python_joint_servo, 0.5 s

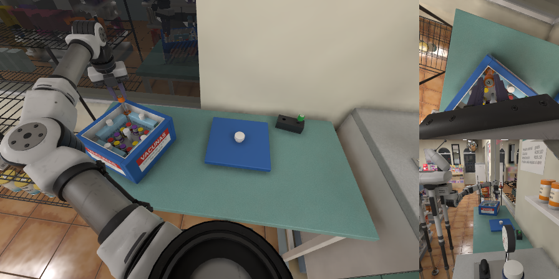R joints -69 97 84 59 89 93 159, 765 425 175, 9 5 -99, 51 -86 1, 22. Torso joints 613. Base. Head 8 50. Camera 246 11 600, 64 9 -77, 14 -99 0
arm.servo_j([-1.206, 1.691, 1.462, 1.031, 1.556, 1.626, 2.770])
arm.gripper.move(0.022)
torso.move(0.613)
base.move(0.000, 0.000, 0.000)
head.move(0.138, 0.874)

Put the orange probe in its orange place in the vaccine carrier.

arm.servo_j([-1.206, 1.682, 1.468, 1.030, 1.560, 1.617, 2.771])
arm.gripper.move(0.015)
